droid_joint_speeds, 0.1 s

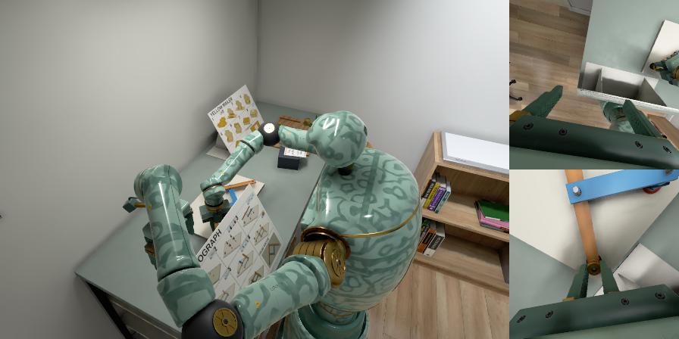R joints 108 -5 -120 74 -93 75 94, 499 49 56, 0 0 -100, -69 -72 0, 22. L joints 152 64 -117 108 163 -129 89, 417 343 345, 0 0 -100, 0 -100 0, 110. Torso joints 276. Base. Camera 63 645 937, 33 -71 -63, -90 -43 1

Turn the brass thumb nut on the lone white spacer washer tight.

[-0.02, 0.02, 0.03, 0.00, -0.04, 0.03, 1.92, 0.87, 0.00, 0.00, 0.00, 0.00, 0.00, 0.00, 0.00, 0.00, 0.000, 0.000, 0.000, 0.00]
